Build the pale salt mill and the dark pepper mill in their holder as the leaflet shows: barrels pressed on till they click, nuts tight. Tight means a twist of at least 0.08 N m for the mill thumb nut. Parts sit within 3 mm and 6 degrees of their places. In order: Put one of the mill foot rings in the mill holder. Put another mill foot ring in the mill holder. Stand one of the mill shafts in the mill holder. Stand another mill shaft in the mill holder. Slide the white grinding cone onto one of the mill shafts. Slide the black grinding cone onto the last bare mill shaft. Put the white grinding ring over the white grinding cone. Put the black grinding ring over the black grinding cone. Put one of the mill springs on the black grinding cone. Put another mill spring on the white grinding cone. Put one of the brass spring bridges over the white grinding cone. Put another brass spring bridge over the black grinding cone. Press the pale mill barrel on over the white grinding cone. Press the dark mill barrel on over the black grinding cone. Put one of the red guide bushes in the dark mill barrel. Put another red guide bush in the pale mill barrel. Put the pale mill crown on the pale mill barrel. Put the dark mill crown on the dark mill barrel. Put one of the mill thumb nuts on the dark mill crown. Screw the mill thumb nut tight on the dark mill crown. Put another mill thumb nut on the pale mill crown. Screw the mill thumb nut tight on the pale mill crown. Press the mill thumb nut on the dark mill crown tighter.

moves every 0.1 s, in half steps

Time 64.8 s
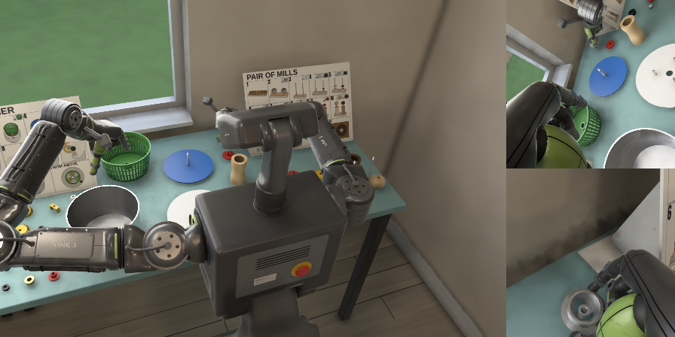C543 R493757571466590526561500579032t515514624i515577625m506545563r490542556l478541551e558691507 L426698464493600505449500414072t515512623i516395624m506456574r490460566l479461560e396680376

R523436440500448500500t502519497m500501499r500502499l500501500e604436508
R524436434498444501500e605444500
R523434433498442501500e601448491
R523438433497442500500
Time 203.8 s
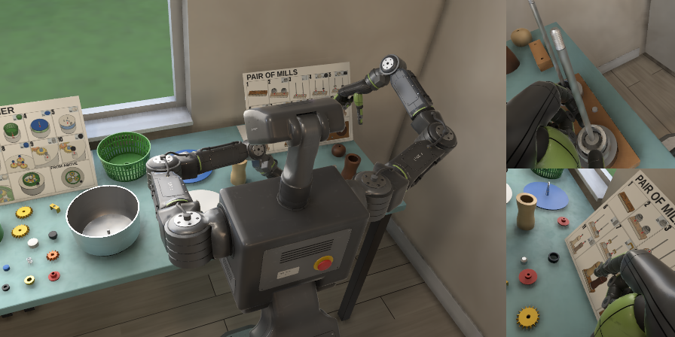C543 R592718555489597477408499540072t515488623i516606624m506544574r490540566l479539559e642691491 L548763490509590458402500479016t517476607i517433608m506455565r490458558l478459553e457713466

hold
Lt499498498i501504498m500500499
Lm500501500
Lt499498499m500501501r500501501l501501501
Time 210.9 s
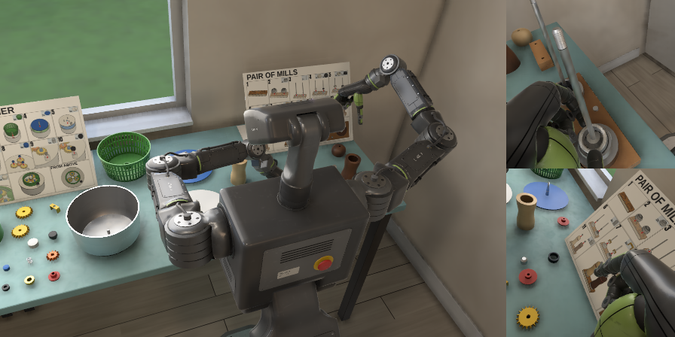C543 R592718555489597477408499540072t515488623i516606624m506544574r490540566l479539559e642691491 L548763490509590458402500480016t517475607i518433609m506455566r490458559l479460553e457713466

L497506497
L499506498t500498498i500504498l500500501
L499504498i500505498
Lt500497498m500500499r500499499l500499500
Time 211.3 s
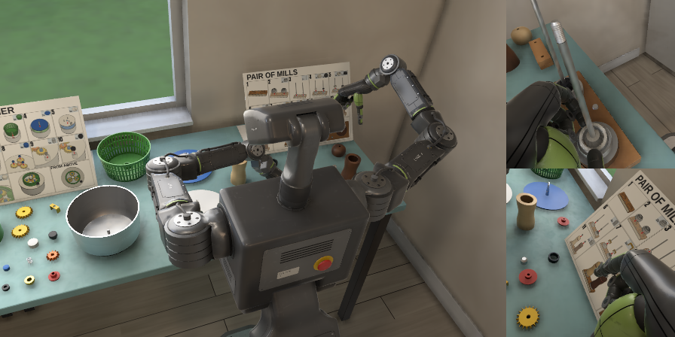C543 R592717555489597477408499540072t515488623i516606624m506544574r490540566l479539559e642691491 L548764490509590458402500479016t517475606i517433608m506455566r490458559l478460554e457714465

L499498498i501506497m500500498r500499498l500499498
Lm500500497
Lt500497499r500499498
Ll500500499
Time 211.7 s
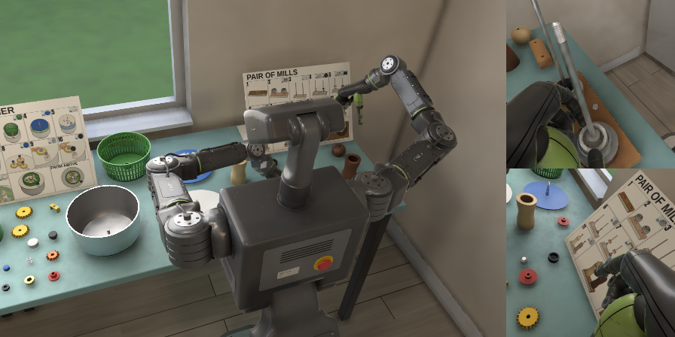C543 R592718555489597477408499540072t515488623i516606624m506544574r490540566l479539559e642691491 L548764490509590458402500479015t518475606i517433608m506455564r490457557l478459552e457714465

hold
hold
Lt499499499i501504498l501500500
Lm500500501r500501501l501500501
Lm500500502r500501502
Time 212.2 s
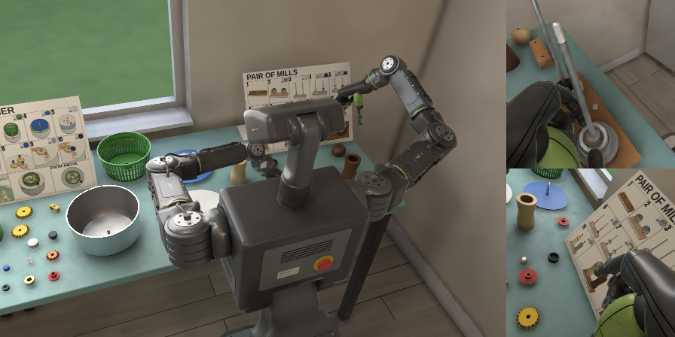C543 R592718555489597477408499540072t515488623i516606624m506544574r490540566l479539559e642691491 L548764490509590458402500479016t518475606i517433608m506455563r490457557l478459552e457714465

Lm500500503l501501502
hold
hold
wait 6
Lr500501501
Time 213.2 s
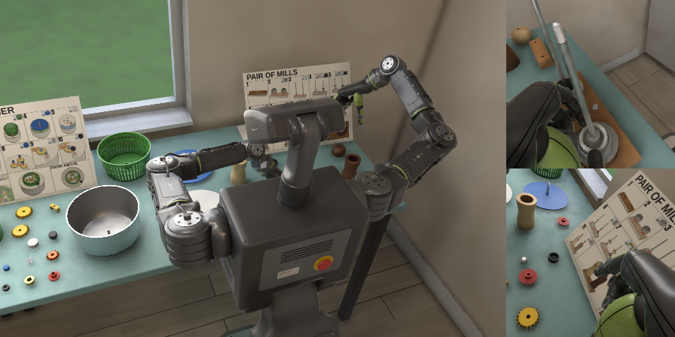C543 R592718555489597477408499540072t515488623i516606624m506544574r490540566l479539559e642691491 L548764490509590458402500479016t518475606i517433608m506455566r490458559l479460553e457714465

L499498496t499500500i500502500
Lt500501500i500499500r500500499
Lt500503500i500497500r500499499
Lt500505500i500495500
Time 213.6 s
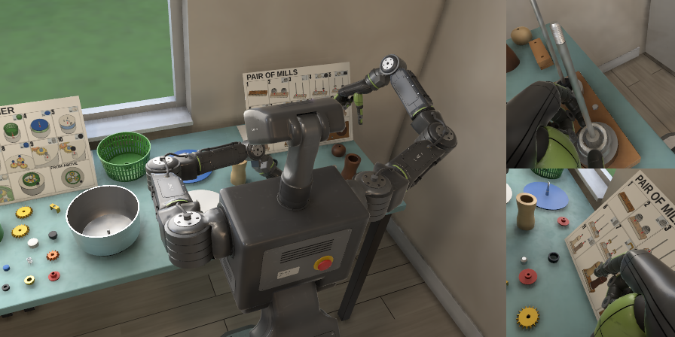C543 R592718555489597477408499540072t515488623i516606624m506544574r490540566l479539559e642691491 L548764490509590458402500479017t517476606i517432608m506455566r490458559l479460553e457714465

Lt499506500i499494500m500501502r500500502l500500502
Lt499503500m500501505r500501504
Lm500500506r500501504
Lt500499500m500500505r500501504l500500502
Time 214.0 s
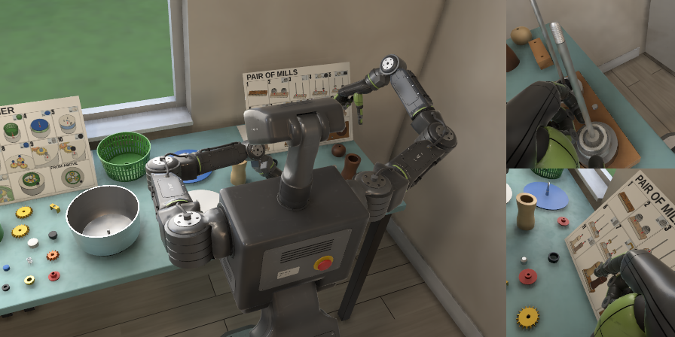C543 R592718555489597477408499540072t515488623i516606624m506544574r490540566l479539559e642691491 L548764490509590458402500479025t516481606i516426608m506456571r490459562l478460555e457714465

Lm500500503r500501503
Lr500501503l500500502
Lm500500501l500500502
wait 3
Ll501501501
hold
hold
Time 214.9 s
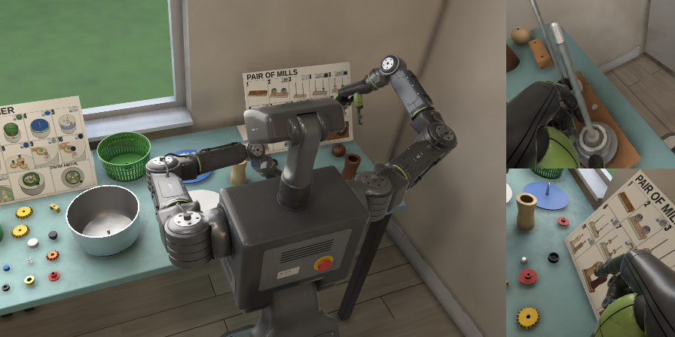C543 R592718555489597477408499540072t515488623i516606624m506544574r490540566l479539559e642691491 L548764490509590458402500479024t517480606i516426608m506456574r490460566l479461559e457714465

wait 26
R497498497t500503501i500497501 L499496498
R491504495500506500500t500515501i499484500 L500492503
R481512495498514501500t500516500i499484499 L496486508
R468524495497524503500i500486496 L491476515
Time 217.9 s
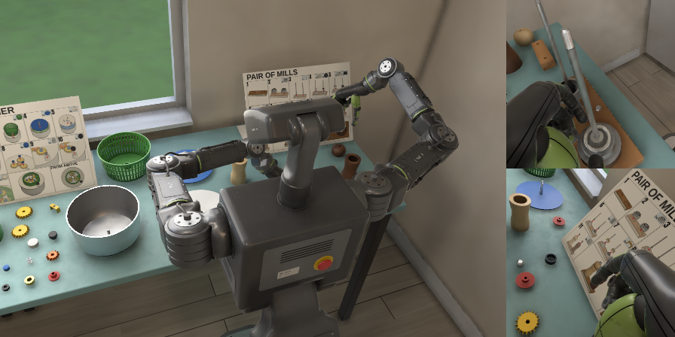C543 R589720555487596477412499547049t515502624i515590624m506544574r490540566l479539559e643691490 L547762492509590458402500479024t517480606i516426608m506456574r490460566l479461559e457713466

R455534492497532503500t500508494i501486483 L483466527
R441544491497542503500t500510488i501488485 L469458538
R433554490495550504500t501511484 L454450548t500501500i500499499
R427558489495552507500t500505490 L435444550
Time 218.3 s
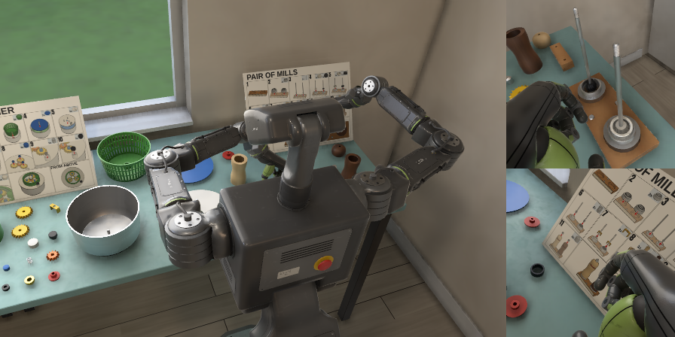C543 R576731554478595479432500573031t516514611i516576608m506544574r490540566l479539559e647693486 L539752501509590458402500479025t517481606i516426608m506456574r490460566l479461559e457709466

R427558489497554505500t500504493i500500499 L423440544i500499500e481464502
R429558488497554505500t499502499i500498499m500500499r500500499 L416438527e465458495
R426556488498554507500t500502498i500500499m500500501r500499500 L416434504501500502500e453464487
R426556488499554508500t500501500i500498499m500500499r500500499 L416432475e439470475
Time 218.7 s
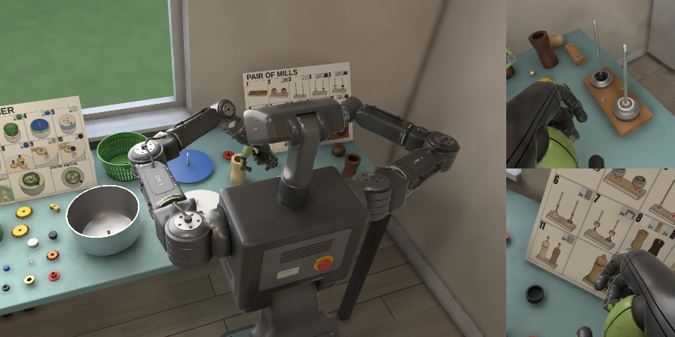C543 R560744552467593487465500594028t516517607i516576607m506543574r490540566l479539559e646696487 L521739505509591459402500479026t517481606i516425608m506456574r490460566l479461559e448701464

R426556488499552508500t501501499i500501500m500500501r500500501 L416430457e430470464
R429558488499552508500 L416430447e424466454
R433554490501550507500 L419432445
R444548491502542506500 L428440445
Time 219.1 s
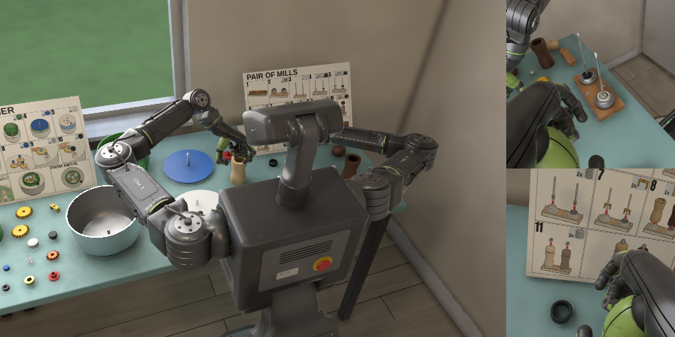C543 R544757550459591500501501600027t516518607i516576607m506544575r490540567l479539560e637704495 L503724493508591459402500479026t517481606i516425608m506456574r490460566l479461559e432695454

R458534496502532506500e456528528 L442446454
R475526497501522504500 L458462467
R487516497501512502500 L472476479
R495508497 L487490487
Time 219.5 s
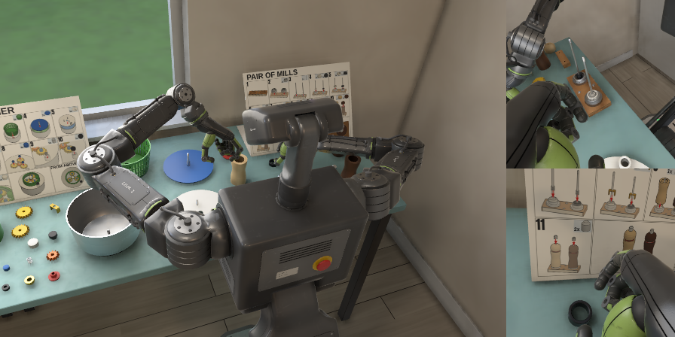C543 R539762549457590507515500599027t516518607i516576607m506544575r490540567l479539560e630709498 L495718487508591459402500480026t517481606i516425608m506456574r490460566l479461559e424691446

R497500497500502500500 L496494495
hold
hold
R494520505
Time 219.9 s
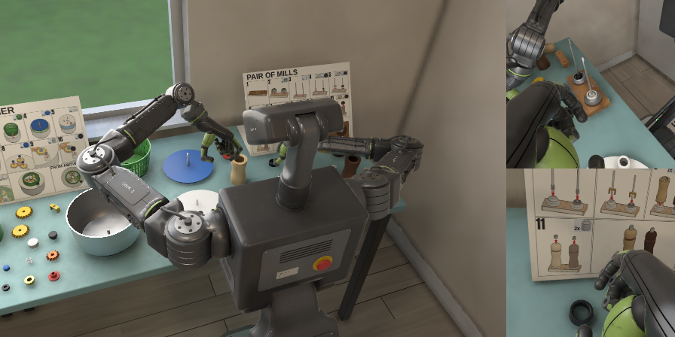C543 R539762549457590507516500599027t516518607i516576607m506544575r490540567l479539560e629709499 L495717487508591459402499480026t517481606i516425608m506456574r490460566l479461559e424691446

R488540510t500502499i500498500
R489542509m500500499r500500499
R495530504t500501500
R499514498t500502500i500498500
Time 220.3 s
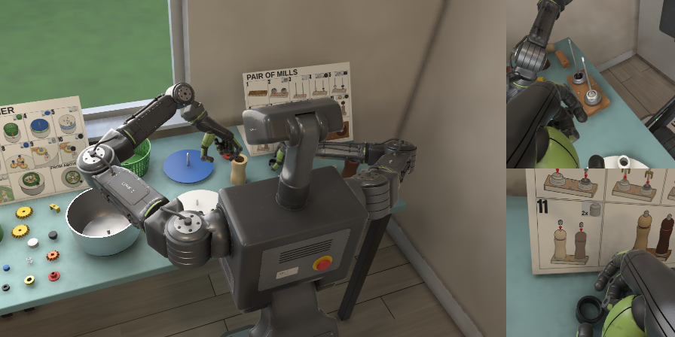C543 R537771551457590506516500599025t516519606i516574607m506544574r490540566l479539560e626713499 L495717487508591458402499480026t517481606i516425608m506456574r490460566l479461559e424691446

Rt500500501i500500501
hold
R499498498t501503500i501495500
hold
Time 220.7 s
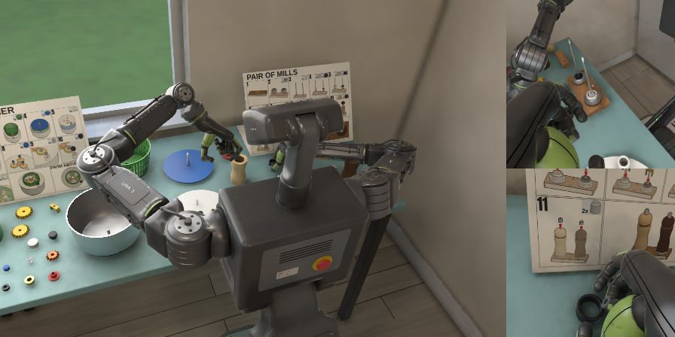C543 R537771551457590507516500599022t517521607i517572608m506544574r490540566l479539560e626714499 L495717487508591458402499480026t517481606i516425608m506456574r490460566l479461559e424691446

Rt500504500
Rt500504500i500495500
Ri500495500
Ri500495500
Rt500499499i500499499
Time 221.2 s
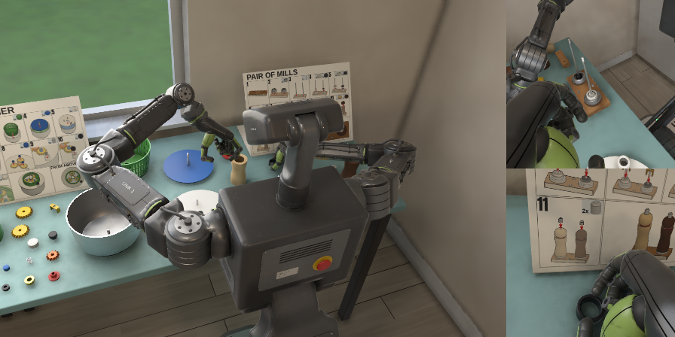C543 R537771551457590507516500599016t517524607i517567608m506543574r490540566l479539560e626714499 L495717487508591458402499480026t517481606i516425608m506456574r490460566l479461559e424691446

Rt500502498i501497498m500500498r500500498l500500499
Rt500505498i501495497m500500497r500500497l500500497
Rm500500497l501500497
Rt500506499i501493498m500500497r500500497
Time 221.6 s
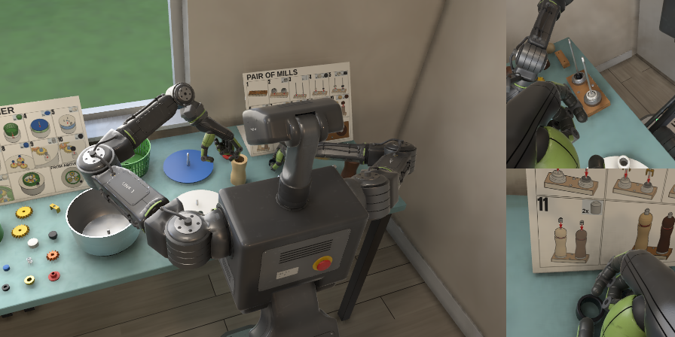C543 R537771551457590507516500599015t517525606i517567607m506544571r490540563l479539557e626714499 L495717487508591458402499480026t517481606i516425608m506456574r490460566l479461559e424691446

Rm500500497r500500497l501501498
Rm500500497l500500498
Rm500500497r500500497l500500498
Rt500506498m500500497r500500497l500500498
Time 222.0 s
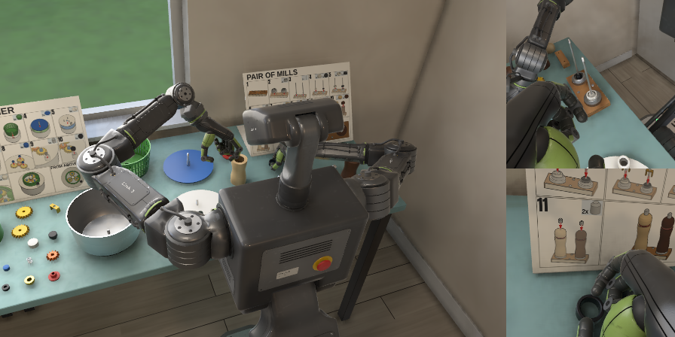C543 R537771551457590507516500599015t517525607i517567608m506544568r491540561l479540555e626714499 L495717487508591458402499480026t517481606i516425608m506456574r490460566l479461559e424691446

hold
R500492497500498500500m500500497r499501498l500501498
R502484496500496500500
R507468487500488500500
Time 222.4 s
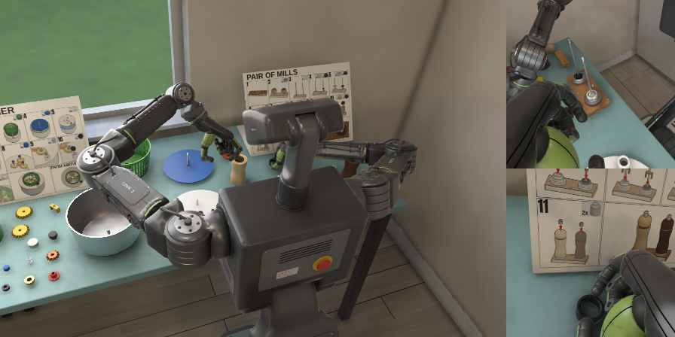C543 R538770551457590506514500599015t517525607i517567608m506544564r490541558l479540552e627713499 L495717487508591458402499480026t517481606i516425608m506456574r490460566l479461559e424691446

R513456474502478499500m500501499r500501499l500501499
R521442462502464499500
R528434452500454500500
R532430444498446501500m500501499r500501499l500501499
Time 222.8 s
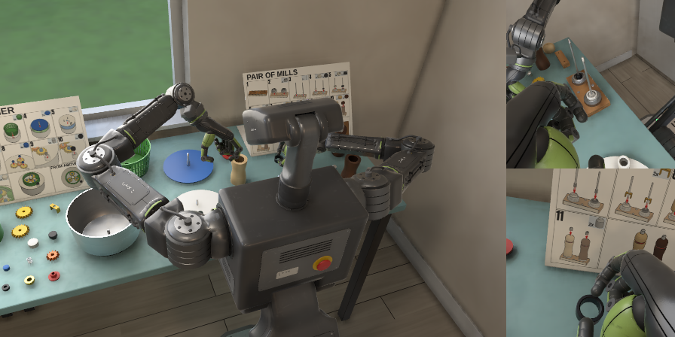C543 R542759543458591496490500599016t517525607i517567608m506545563r490541557l478541552e637705494 L495717487508591458402499480026t517481606i516425608m506456574r490460566l479461559e424691446

R533430440498442501500
R533428440500440500500
R532430438500440500500
R532430435498440501500
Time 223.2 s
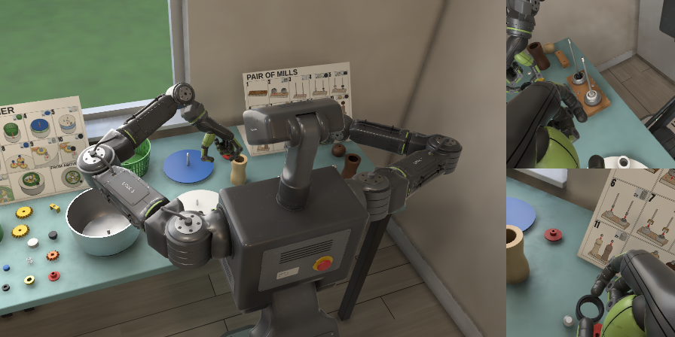C543 R550744530464591479449500586016t517525607i517567608m506545562r490542556l478542551e648696484 L495717487508591458402499480026t517481606i516425608m506456574r490460566l479461559e424691446

R532430435498440501500
R533436432500438500500
R536444427499438498500
R538452423497440500500
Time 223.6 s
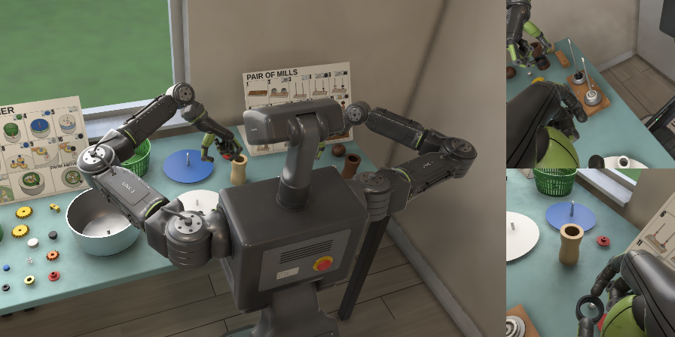C543 R559731515477591466417500555016t517525607i517567608m506545562r490542556l478542551e653692477 L495717487508591458402499480026t517481606i516425608m506456574r490460566l479461559e424691446

R536458424497442500500
R531470434497450500500
R527480447498460501500
R518490465497474500500
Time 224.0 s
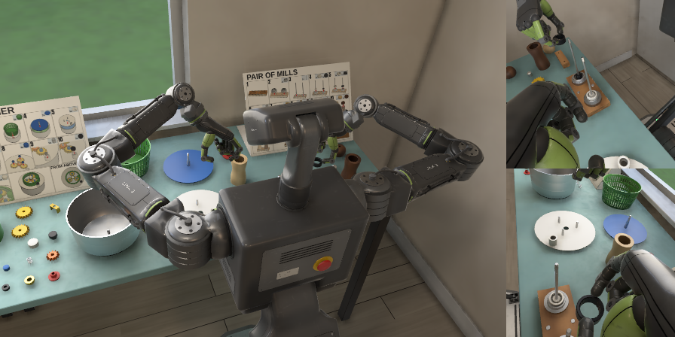C543 R567725501490591459402499522016t517525607i517567608m506545562r490542556l478542551e655691474 L495717487508591458402499480026t517481606i516425608m506456574r490460566l479461559e424691446

R508498481499486498500
R502500490
hold
hold
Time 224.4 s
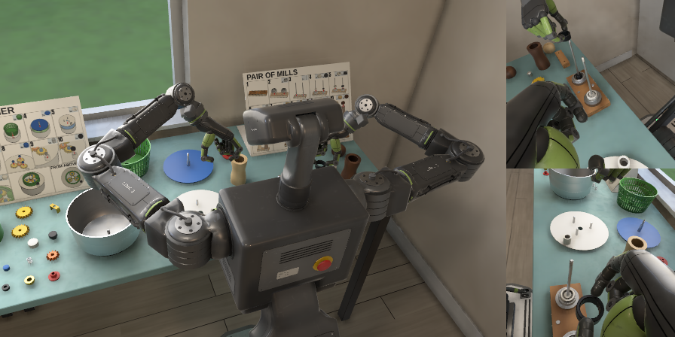C543 R568725499493591458401500516016t517525607i517567608m506545562r490542556l478542551e655691473 L495717487508591458402499480026t517481606i516425608m506456574r490460566l479461559e424691446

hold
R497498497500498500500
R497500497
R499510498
R502526499
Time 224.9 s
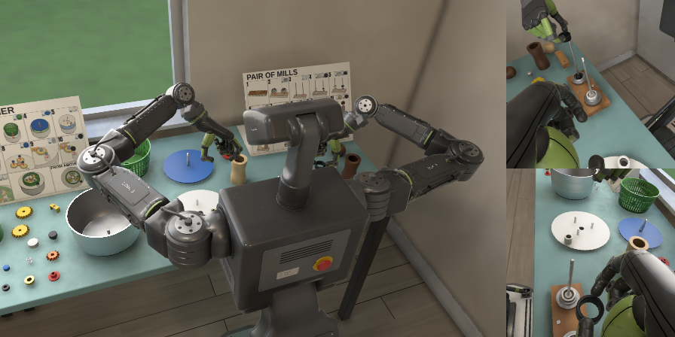C543 R568726499494591458401500515016t517525607i517567608m506545562r490542556l478542551e655691474 L495717487508591458402499480026t517481606i516425608m506456574r490460566l479461559e424691446

R503550497
R505572496
R505584496t500505497i501494497r500501500
R503586497i501493497
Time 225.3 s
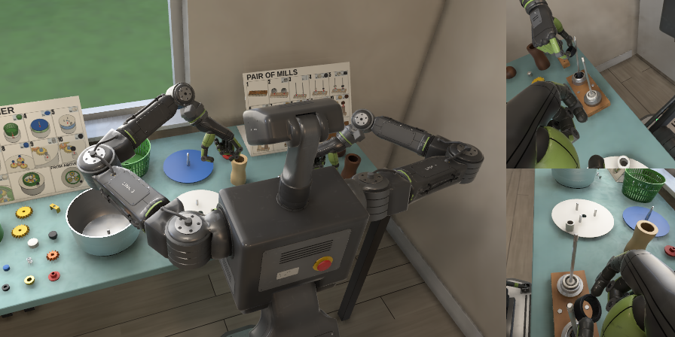C543 R569741499494590458401500515016t517525607i517567608m506545562r490542556l478542551e656693473 L495717487508591458402499480026t517481606i516425608m506456574r490460566l479461559e424691446

R500584497
R502576496
R502556496
R500538497e498500510
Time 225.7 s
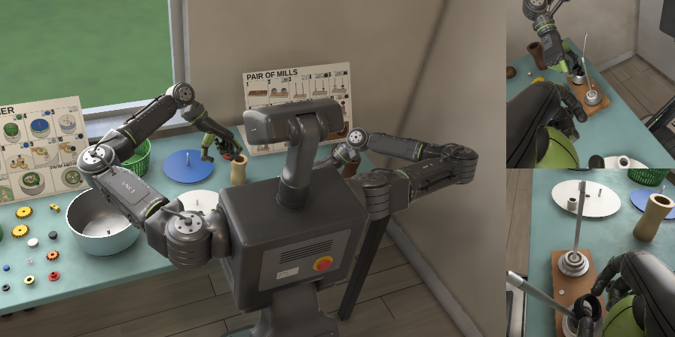C543 R570757499494590458401500515016t517525607i517567608m506545562r490543556l478542551e655696474 L495717487508591458402499480026t517481606i516425608m506456574r490460566l479461559e424691446

R497516497t499504498i501493497
R502508493i501491497
hold
hold
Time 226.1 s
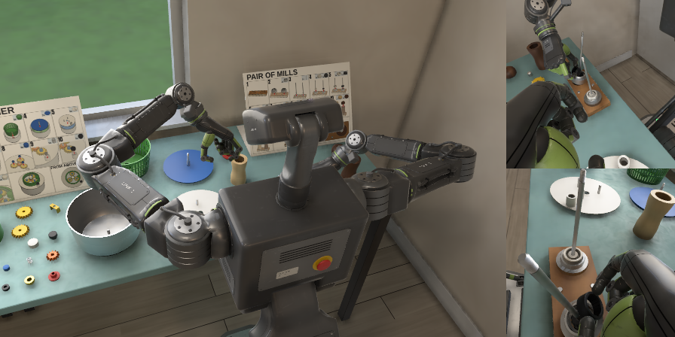C543 R569759500493591459401500515016t517526605i517569608m506545562r490543556l478542551e654695475 L495717487508591458402499480026t517481606i516425608m506456574r490460566l479461559e424691446

hold
L500498497
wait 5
R501502494
R499500496
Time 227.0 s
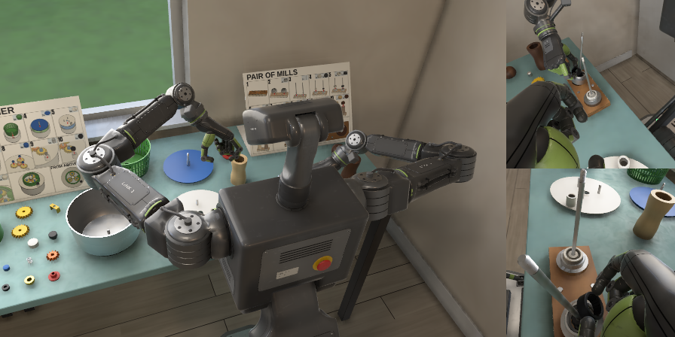C543 R569759500493591458401500515016t517526606i517569608m506545562r490543556l478542551e654695475 L495717487508591458402499480026t517481606i516425608m506456574r490460566l479461559e424691446

R499498498
R499496498
R498494501
R497494505
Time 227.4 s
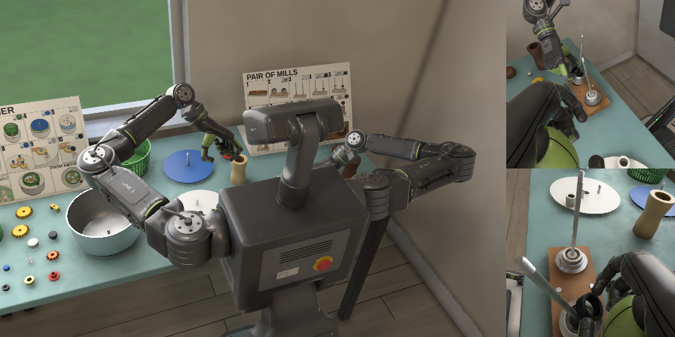C543 R569758500494591458401500515016t517525607i517568608m506545562r490543556l478542551e654695476 L495717487508591458402499480026t517481606i516425608m506456574r490460566l479461559e424691446

R495496507t500502499i501493497
R495496507t500501500i501495498m500499501l501499501
R495494507m500499503r500499502l501499502
R495494507
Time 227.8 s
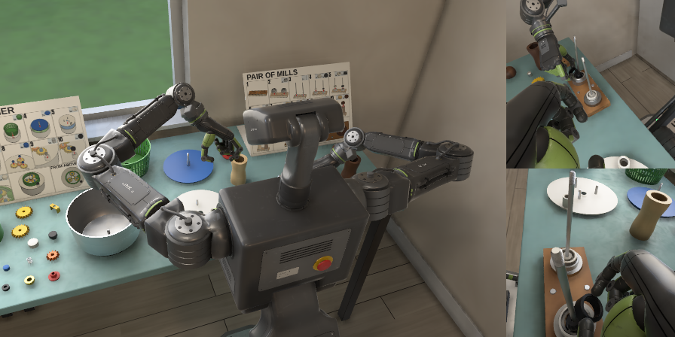C543 R568758502494591458401500515016t517525607i517567608m506544564r490542557l479541552e653696477 L495717487508591458402499480026t517481606i516425608m506456574r490460566l479461559e424691446

R497494505m500500503r500499502
R497496505
R495496507
R495496507
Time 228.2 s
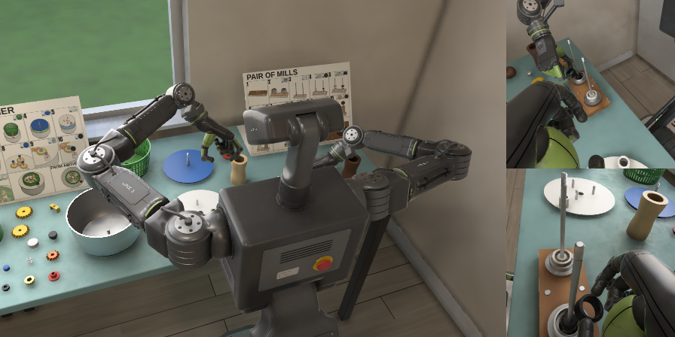C543 R567758504494591458401500515016t517524608i517567608m506544566r490542559l479541553e652696478 L495717487508591458402499480026t517481606i516425608m506456574r490460566l479461559e424691446

R496496508
R498496507
R498494507
R497494505
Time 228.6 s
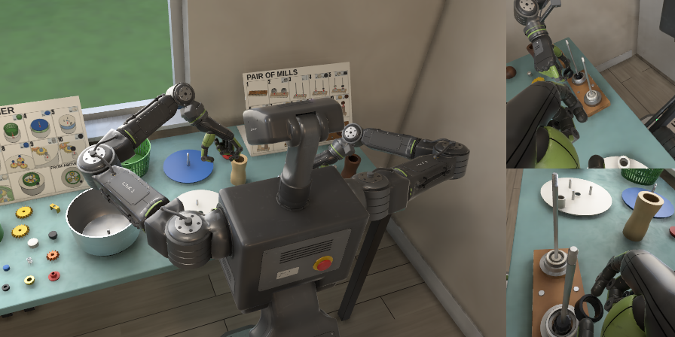C543 R567757506494591458401500515016t517524608i517567608m506545566r490542559l479541553e651697480 L495717487508591458402499480026t517481606i516425608m506456574r490460566l479461559e424691446

R495496507
R495496507
R498496504
hold
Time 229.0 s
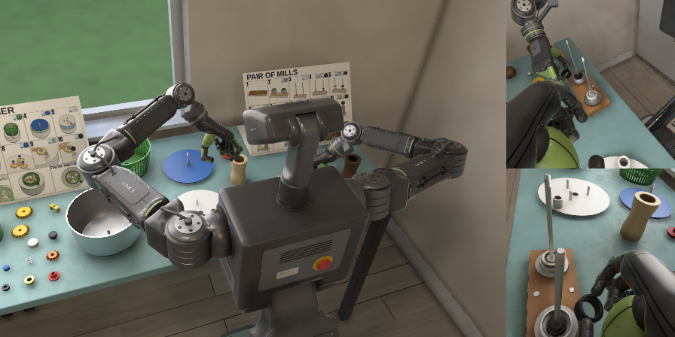C543 R566757508494591458401500515016t517524608i517567608m506545566r490542559l479541553e650697481 L495717487508591458402499480026t517481606i516425608m506456574r490460566l479461559e424691446

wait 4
R497498497
hold
hold
hold
R479498499
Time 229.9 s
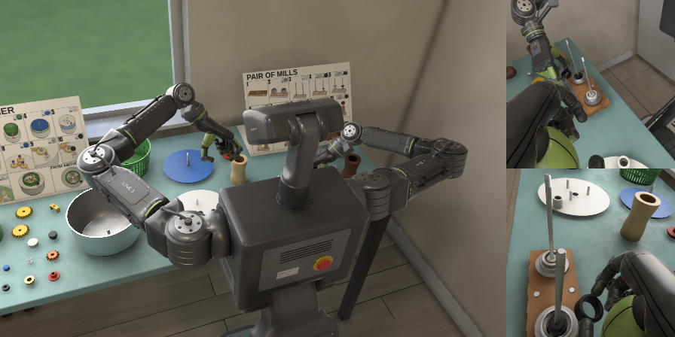C543 R566757508494591458401500515016t517524608i517567608m506545566r490542559l479541553e650697481 L495717487508591458402499480026t517481606i516425608m506456574r490460566l479461559e424691446

R454500504
R427512508
R406524511
R409534512t500503498r500500501l500499501
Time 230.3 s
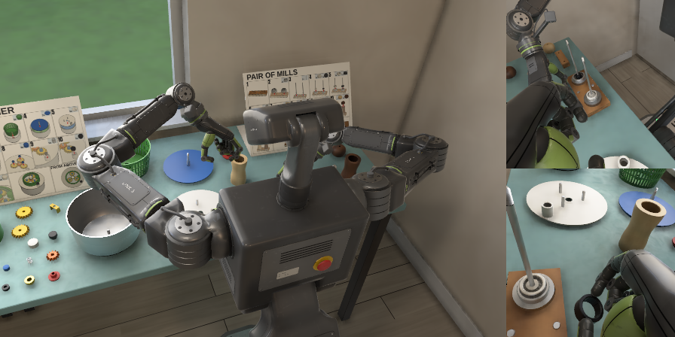C543 R549761510494590458401500515016t517524608i517567608m506545566r490542559l479541553e642701490 L495717487508591458402499480026t517481606i516425608m506456574r490460566l479461559e424691446

R425540509
R456534502t501504497i501495498m500500499r499500499l500500499e463518527
R480522498t501505498i501494498m500500498r499501498e480508514
R496508498i501493497m500500497e495502504
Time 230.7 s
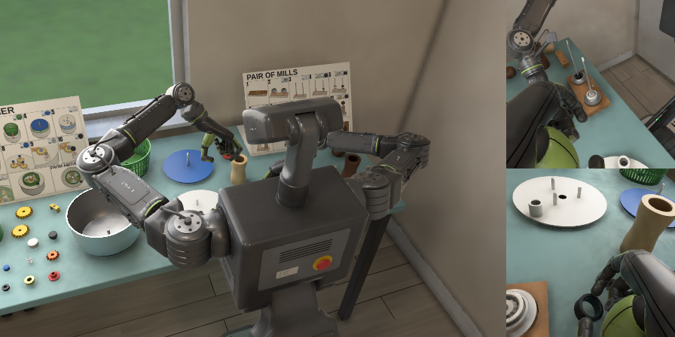C543 R541767510494590458401500515016t518525607i518567608m506545565r490542558l478541553e633705497 L495717487508591458402499480026t517481606i516425608m506456574r490460566l479461559e424691446

Rt499503498i500495498r500501498l500501499
Rt499502499i500496499m501500500r501500500
Rm500500502r500500501l501500501
Rr500499502
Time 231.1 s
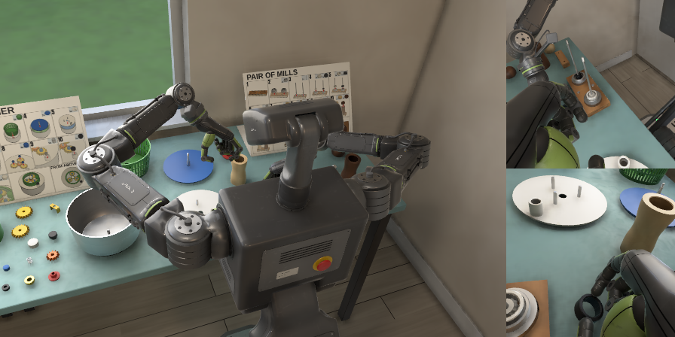C543 R541768510494591458401500515016t517525607i517567608m507544565r490542558l478541552e633705497 L495717487508591458402499480026t517481606i516425608m506456574r490460566l479461559e424691446

R499498498i501496498m500500502l501499502
R499500498
R499502498
R499502498
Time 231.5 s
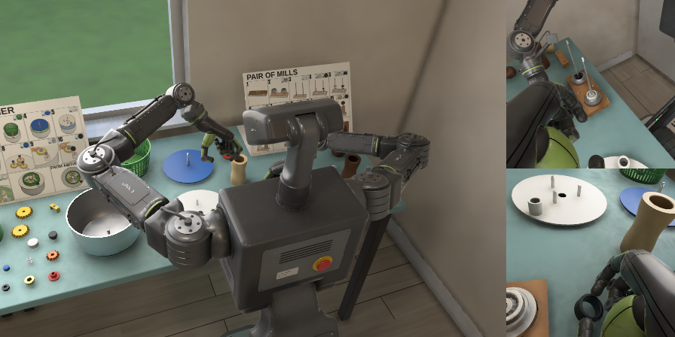C543 R541768511494591458401500515016t517525607i517567608m507544566r490542559l479541554e633706497 L495717487508591458402499480026t517481606i516425608m506456574r490460566l479461559e424691446

R499504498
R500504497
R500504497
R500504497
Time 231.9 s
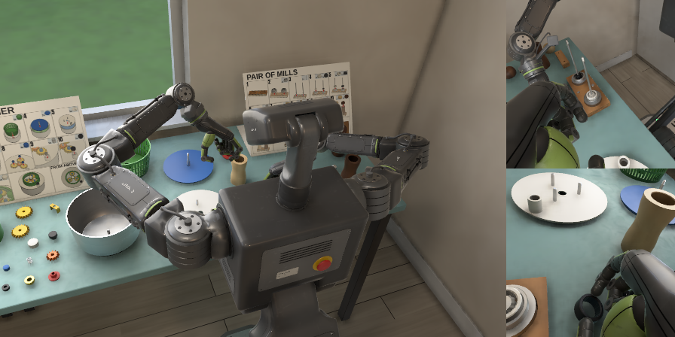C543 R541769511494591458401500515016t517525607i517567608m507544566r490542559l479541554e633706497 L495717487508591458402499480026t517481606i516425608m506456574r490460566l479461559e424691446

R499504496
R498504494
R498504491
hold
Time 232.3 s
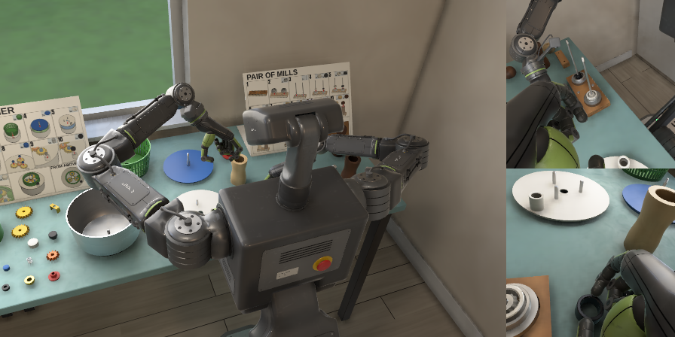C543 R541771510494591458401500515016t517525607i518567608m507544566r490542559l479541554e633707497 L495717487508591458402499480026t517481606i516425608m506456574r490460566l479461559e424691446

R500500497500502500500
hold
hold
Rt500501499i500498499
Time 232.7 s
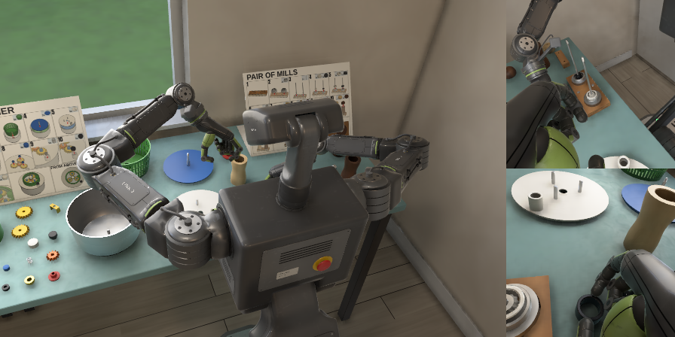C543 R541771510493591458401500516016t517525607i518567608m507544566r490542559l479541554e633707497 L495717487508591458402499480026t517481606i516425608m506456574r490460566l479461559e424691446

Rt501500500i500499500
Rt500498500i500502500
Rt499495500i499504500
Rt499491501i499510500m500500502r500500502l500500501
